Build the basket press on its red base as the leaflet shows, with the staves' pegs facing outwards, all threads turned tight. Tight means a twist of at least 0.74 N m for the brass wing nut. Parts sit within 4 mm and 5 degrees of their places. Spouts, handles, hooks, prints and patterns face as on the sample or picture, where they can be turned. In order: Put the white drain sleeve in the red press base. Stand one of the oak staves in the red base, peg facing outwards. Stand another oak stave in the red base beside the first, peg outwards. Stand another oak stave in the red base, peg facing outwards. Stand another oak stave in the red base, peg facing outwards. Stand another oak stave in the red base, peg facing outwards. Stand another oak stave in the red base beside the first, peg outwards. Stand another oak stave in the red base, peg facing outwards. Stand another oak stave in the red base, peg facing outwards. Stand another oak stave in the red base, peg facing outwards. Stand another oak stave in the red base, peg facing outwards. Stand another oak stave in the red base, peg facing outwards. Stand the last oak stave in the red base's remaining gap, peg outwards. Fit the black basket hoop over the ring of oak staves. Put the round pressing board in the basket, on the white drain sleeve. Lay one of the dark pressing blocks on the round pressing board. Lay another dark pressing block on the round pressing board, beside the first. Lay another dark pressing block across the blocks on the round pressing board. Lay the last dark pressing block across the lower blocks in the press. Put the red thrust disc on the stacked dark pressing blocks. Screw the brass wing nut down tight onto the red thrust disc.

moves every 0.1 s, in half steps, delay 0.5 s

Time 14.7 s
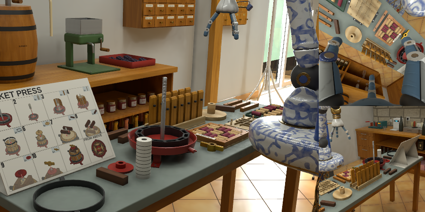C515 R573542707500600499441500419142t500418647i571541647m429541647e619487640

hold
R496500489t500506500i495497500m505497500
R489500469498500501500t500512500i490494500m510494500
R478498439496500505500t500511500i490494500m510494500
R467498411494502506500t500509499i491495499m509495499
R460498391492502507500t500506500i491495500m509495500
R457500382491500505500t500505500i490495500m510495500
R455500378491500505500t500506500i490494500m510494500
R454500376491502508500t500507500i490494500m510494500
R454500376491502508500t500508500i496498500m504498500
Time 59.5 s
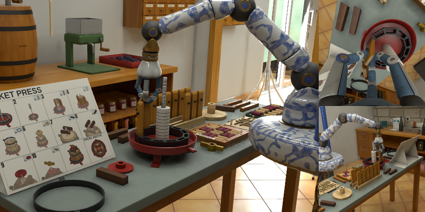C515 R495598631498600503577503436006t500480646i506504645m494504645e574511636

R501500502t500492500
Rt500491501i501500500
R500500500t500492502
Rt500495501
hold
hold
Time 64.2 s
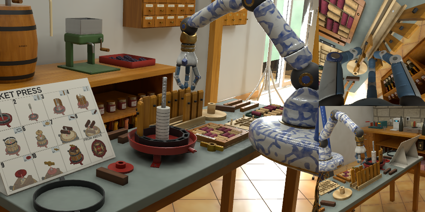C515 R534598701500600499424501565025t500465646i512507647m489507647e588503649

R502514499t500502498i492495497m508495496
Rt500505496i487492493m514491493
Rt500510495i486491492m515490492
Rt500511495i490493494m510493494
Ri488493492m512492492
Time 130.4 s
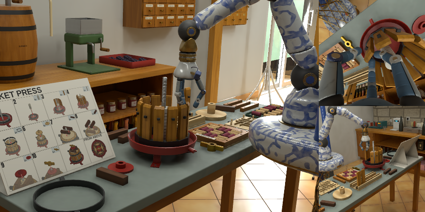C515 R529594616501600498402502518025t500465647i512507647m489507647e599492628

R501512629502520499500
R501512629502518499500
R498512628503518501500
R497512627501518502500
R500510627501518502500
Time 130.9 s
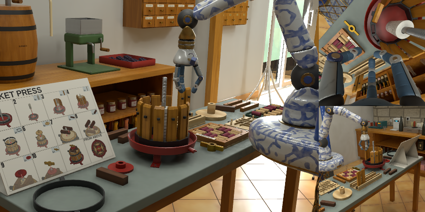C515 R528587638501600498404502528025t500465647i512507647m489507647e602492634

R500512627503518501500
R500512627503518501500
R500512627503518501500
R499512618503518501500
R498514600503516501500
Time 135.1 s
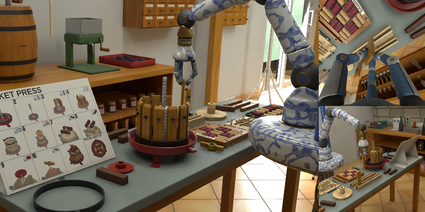C515 R529590682501600500404500528006t500481646i505504645m494504645e597497648

R501490391497466499500
R501498409497472499500
R501508442497480499500
R500516472
R499512491500498500500
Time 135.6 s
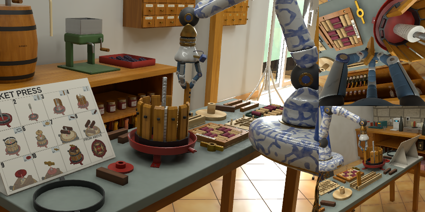C515 R530586647501600500401501489006t500481646i505504645m494504645e604491636

hold
hold
hold
R492506498499498498500
R485510495498496497500
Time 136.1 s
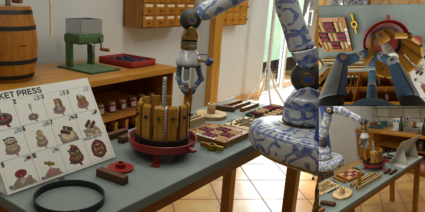C515 R530587626502600499406501467006t500481646i505504645m494504645e604491632

R486514496
R496514500
R500514500
R500516500
R500520500
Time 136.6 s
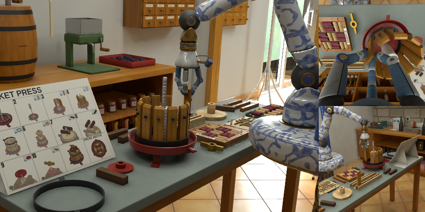C515 R529588626502600499406502466006t500481646i505504645m494504645e603491632

R500524500
R500526500
R502524499
R502514499
hold
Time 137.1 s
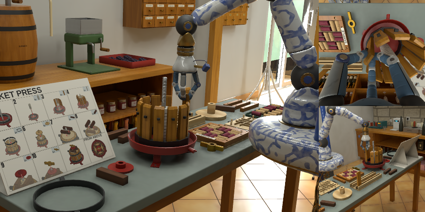C515 R528592626503600498406502465006t500481646i505504645m494504645e599493633

hold
Rt500496499i504502501m495503502
hold
Rt500496499i504502501
Rt500495499i505502501m497502501
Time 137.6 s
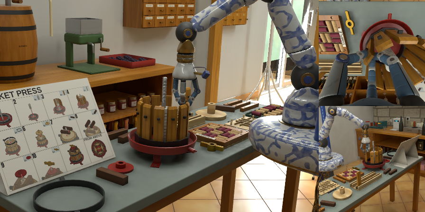C515 R528598625503600499406502465006t500481646i505504645m494504645e597494633

R500500500t500492501m498501500
Rt500490502i502501500
Rt500492502
Rt500495501
hold
hold
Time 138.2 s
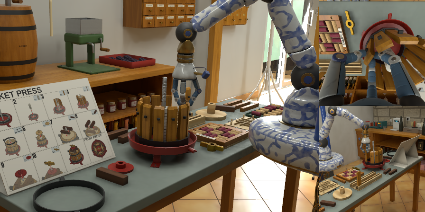C515 R528598626503600499406502465016t500475645i510506646m489506647e597494633

R500478500
R499456505
R496446530500506500500
R491448561500516500500
R486464596500528500500
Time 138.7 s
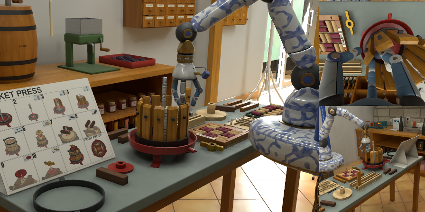C515 R528598626503600499406502465025t500465647i512507646m488507647e596494633

R483484618502534499500
R482496628502536499500
R485500629503536501500
R488502632503538501500
R496506632501538502500
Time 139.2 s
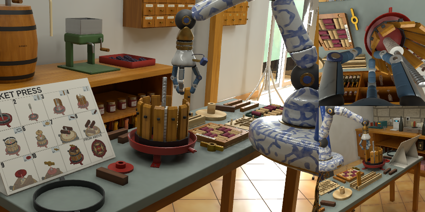C515 R527586635503600498404502473026t500465647i512507646m488507647e600492634

R504512631501538502500
R514514628503538501500
R523518628503536501500
R529520626503536501500
R533522624503536501500
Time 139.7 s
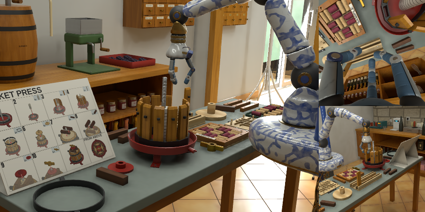C515 R523586670503600498400503508026t500465647i512507646m488507647e595497645

R533524622503536501500
R532524611503534501500
R529524594501528502500
R520522562501518502500
R510520533503510501500
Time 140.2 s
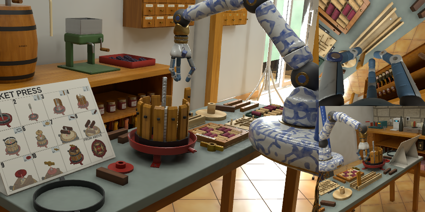C515 R528590705502600498409502542026t500465647i512507646m488507647e591505658

R503512512
hold
hold
hold
hold
